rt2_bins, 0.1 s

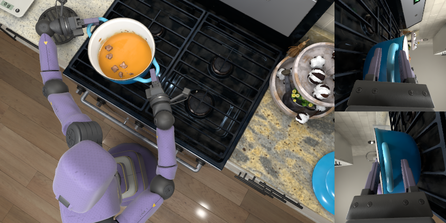R 310 335 147, 2 98 -21, 15 -22 -97, 37. L 142 595 148, 98 6 -21, 22 -35 91, 30. Camera 284 36 999, 5 18 -98, 97 -23 0

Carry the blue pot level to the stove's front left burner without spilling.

0 127 128 128 128 128 128 115 127 128 128 128 128 128 143
